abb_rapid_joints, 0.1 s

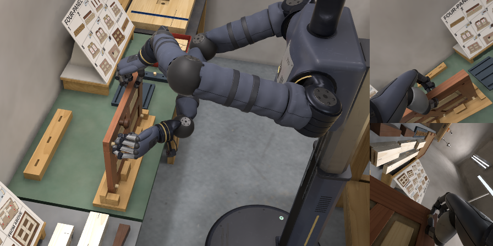R joints 63 1 -102 81 -43 -54 26, 597 185 1085, 100 -3 2, 3 99 10, 1, tips 18 34 106, 19 57 108, 6 45 63, -10 43 56, -22 42 51. L joints 105 4 -115 87 67 -61 89, 585 -69 1102, 0 0 -100, -100 9 0, 14, tips 15 -30 125, 24 -58 126, 6 -59 125, -10 -43 56, -22 -42 51. Torso joints 830. Camera 353 1106 2125, 3 -71 -71, -99 -9 5
T_ROB_R: MoveAbsJ [62.6,0.8,-101.7,80.6,-42.8,-54.2,25.9], vmax, fine, tool0;
T_ROB_R: g_MoveTo 1.5;
T_ROB_R: Set_thumb [17.9,34.5,106.2];
T_ROB_R: Set_index [18.7,57.2,107.9];
T_ROB_R: Set_middle [6.2,44.7,62.9];
T_ROB_R: Set_ring [-10.3,43.2,55.5];
T_ROB_R: Set_little [-22.1,42.2,50.9];
T_ROB_L: MoveAbsJ [105.0,4.2,-115.0,86.8,66.8,-61.1,88.9], vmax, fine, tool0;
T_ROB_L: g_MoveTo 13.9;
T_ROB_L: Set_thumb [15.4,-29.9,124.5];
T_ROB_L: Set_index [24.2,-58.4,125.8];
T_ROB_L: Set_middle [6.2,-59.1,125.2];
T_ROB_L: Set_ring [-10.1,-43.3,55.7];
T_ROB_L: Set_little [-21.8,-41.6,51.2];
Set_torso [830.3];

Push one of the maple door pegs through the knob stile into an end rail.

T_ROB_R: MoveAbsJ [62.6,0.8,-101.7,80.6,-42.8,-54.1,26.0], vmax, fine, tool0;
T_ROB_R: g_MoveTo 0.5;
T_ROB_R: Set_thumb [17.9,36.5,105.2];
T_ROB_R: Set_index [18.7,55.2,106.9];
T_ROB_R: Set_middle [6.2,44.7,62.8];
T_ROB_R: Set_ring [-10.5,43.5,55.2];
T_ROB_R: Set_little [-21.4,41.4,50.7];
T_ROB_L: g_MoveTo 0.0;
T_ROB_L: Set_thumb [16.4,-47.2,118.9];
T_ROB_L: Set_index [22.0,-47.5,121.9];
T_ROB_L: Set_middle [5.5,-52.9,122.1];
T_ROB_L: Set_ring [-10.2,-43.6,55.4];
T_ROB_L: Set_little [-21.1,-40.8,52.0];
